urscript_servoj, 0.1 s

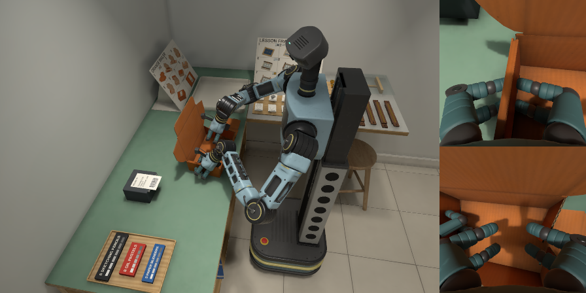R joints 52 20 -62 115 37 -110 163, 450 -36 92, 38 -1 -93, -4 -100 0, 38, tips 19 -28 113, 19 26 113, -19 26 113, -19 -27 114. L joints 25 34 -50 121 10 -85 146, 490 115 19, 62 -3 -78, -3 -100 2, 4, tips 19 10 108, 19 -10 108, -19 -11 108, -19 9 107. Torso joints 626. Base. Camera 212 992 1027, 14 -72 -68, -99 -16 -3
servoj([0.9109, 0.3466, -1.0747, 2.0081, 0.6512, -1.9146, 2.8381]) # right
rq_move(169) # right
set_thumb([0.019, -0.028, 0.113]) # right
set_index([0.019, 0.026, 0.113]) # right
set_middle([-0.019, 0.026, 0.113]) # right
set_ring([-0.019, -0.027, 0.114]) # right
servoj([0.4285, 0.5874, -0.8686, 2.1140, 0.1794, -1.4779, 2.5421]) # left
rq_move(246) # left
set_thumb([0.019, 0.010, 0.108]) # left
set_index([0.019, -0.010, 0.108]) # left
set_middle([-0.019, -0.011, 0.108]) # left
set_ring([-0.019, 0.009, 0.107]) # left
set_torso([0.626])
set_base([0.000, 0.000, 0.0000])

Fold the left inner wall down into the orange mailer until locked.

servoj([0.8746, 0.3024, -1.0584, 1.9497, 0.7682, -1.9582, 2.8638]) # right
rq_move(176) # right
set_thumb([0.019, -0.026, 0.113]) # right
set_index([0.019, 0.024, 0.112]) # right
set_middle([-0.019, 0.025, 0.112]) # right
set_ring([-0.019, -0.025, 0.112]) # right
servoj([0.4284, 0.5881, -0.8663, 2.1149, 0.1828, -1.4768, 2.5421]) # left
rq_move(255) # left
set_thumb([0.019, 0.008, 0.106]) # left
set_index([0.019, -0.007, 0.105]) # left
set_middle([-0.019, -0.006, 0.104]) # left
set_ring([-0.019, 0.008, 0.107]) # left
set_base([0.000, 0.000, -0.0001])
